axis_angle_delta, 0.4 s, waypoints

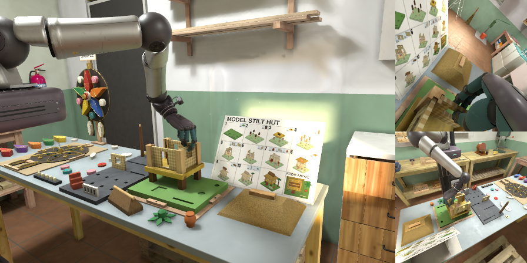R 566 -147 159, 0 -8 -100, -6 -100 8, 4, tips 15 36 124, 24 54 126, 6 55 125, -10 42 56, -22 42 51. Base. Camera -244 -718 455, 82 53 -23, 54 -84 -4

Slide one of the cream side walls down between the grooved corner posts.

position: 0.1 -0.1 -0.5; rotation: -0.06 -0.96 0.28 0.1; gripper: 0.3; thumb: 0.0 -0.1 0.0; index: 0.0 0.1 0.0; middle: 0.0 0.1 0.0; ring: 0.0 -0.1 0.0; little: 0.0 0.0 0.0
base: 0.0 0.0 0.0
